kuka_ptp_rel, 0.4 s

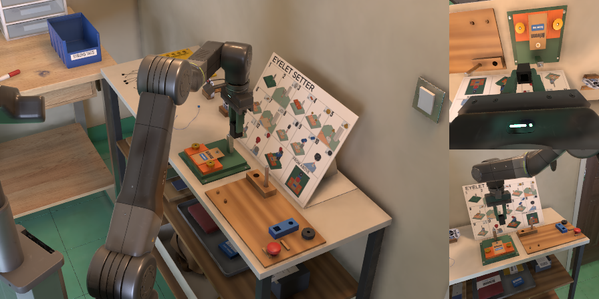R joints -21 48 51 0 81 44, 678 165 148, 0 0 -100, 39 92 0, 27. Torso joints 425. Base. Camera -492 -709 1136, 63 50 -59, 62 -79 0

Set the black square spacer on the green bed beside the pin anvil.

PTP_REL {A1 -2.29, A2 5.00, A3 -6.23, A4 -0.01, A5 1.20, A6 2.29}
GRIP(18.3)
